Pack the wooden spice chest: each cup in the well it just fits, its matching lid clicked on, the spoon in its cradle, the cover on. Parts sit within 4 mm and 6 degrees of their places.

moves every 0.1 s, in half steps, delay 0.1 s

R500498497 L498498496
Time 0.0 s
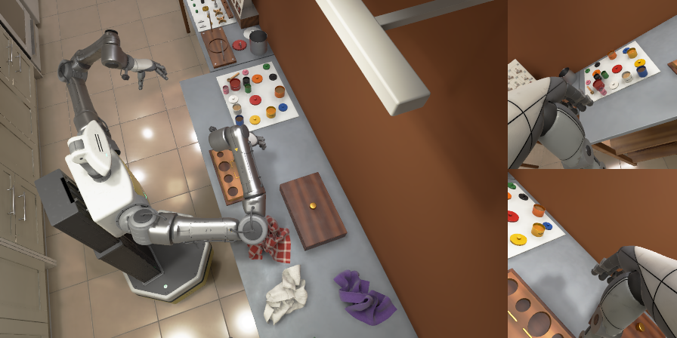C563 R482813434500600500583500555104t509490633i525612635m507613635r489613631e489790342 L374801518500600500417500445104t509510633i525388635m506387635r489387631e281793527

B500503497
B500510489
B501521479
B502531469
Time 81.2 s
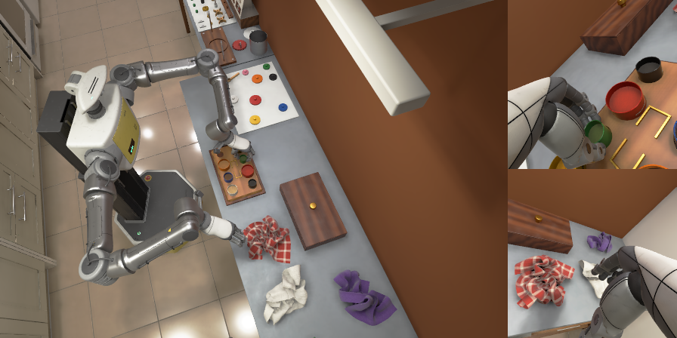C563 R463813344500600500597500474104t509490633i525612635m507613635r489613631e365781308 L474867456500600496400500505030t515474634i526428636m506429635r489454560e435798544

Lt500501500i500499499m500499500
Lt500501500i500499500m500498500
Lt499504500i500495500m500495500
Lm500494500r500502505
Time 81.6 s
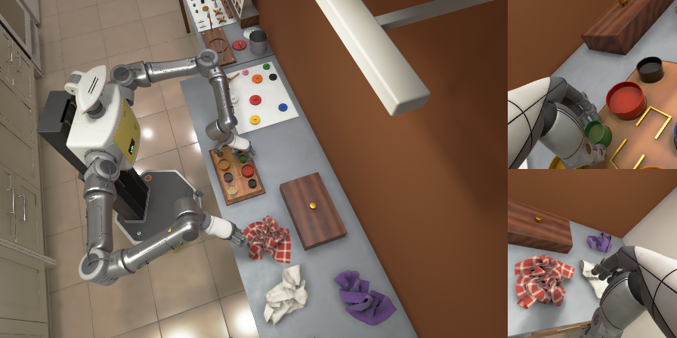C563 R463813344500600500597500474104t509490633i525612635m507613635r489613631e365781308 L474867456500600496400500504033t514475634i526426635m506427636r489454560e435798544

Lt500502500r500503507
Lr500502508
L497486503t500499500r500501506
L497462503500502500500m501500500r500500504
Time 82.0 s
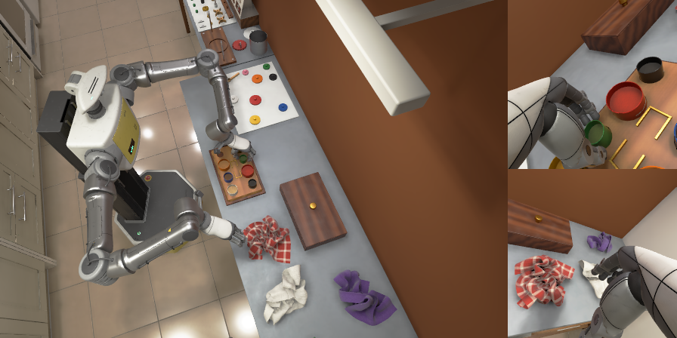C563 R463813344500600500597500474104t509490633i525612635m507613635r489613631e365781308 L474867456500600496400500504041t514478634i526422636m506421636r489456567e435798544

L495440514
L489430539
L482440567500498500500r500500501
L476466592
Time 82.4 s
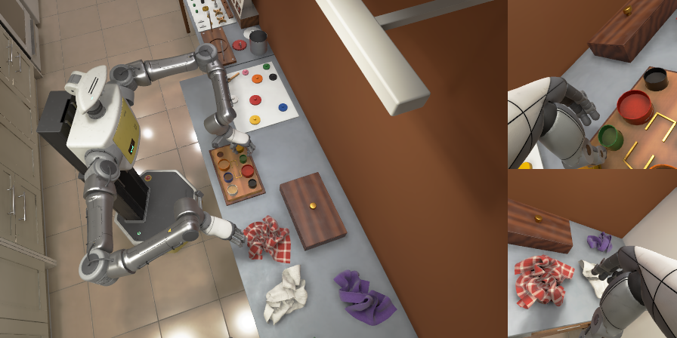C563 R463813344500600500597500474104t509490633i525612635m507613635r489613631e365781308 L473856459500600496400500505040t514478634i526422636m507421636r489456571e433791548

L475488605501496501500e459494590
L474498609
L474500609501496501500
L474500606501496501500
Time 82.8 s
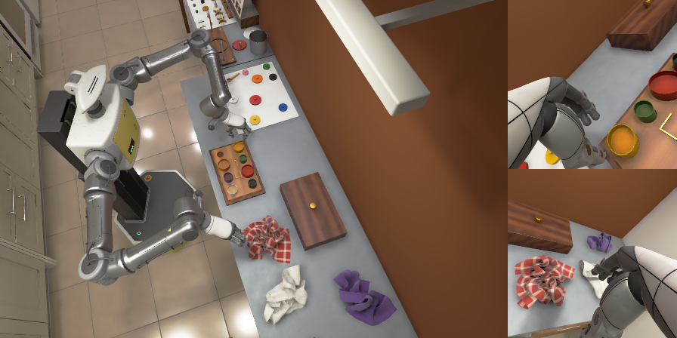C563 R463813344500600500597500474104t509490633i525612635m507613635r489613631e365781308 L468852480500600497400500502040t514477634i526422636m507421636r489456571e424787568

L474498606501496501500
L473500608501496501500
L473500608
L473500608501496501500
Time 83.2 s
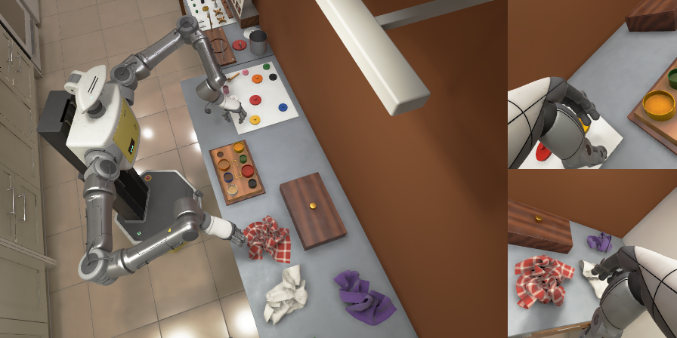C563 R463813344500600500597500474104t509490633i525612635m507613635r489613631e365781308 L462852503500600497400500499040t514477634i526422636m507421636r489456571e409784587

L475498607501496501500
L475498607501496501500
L474498606501496501500
L472498605501496501500
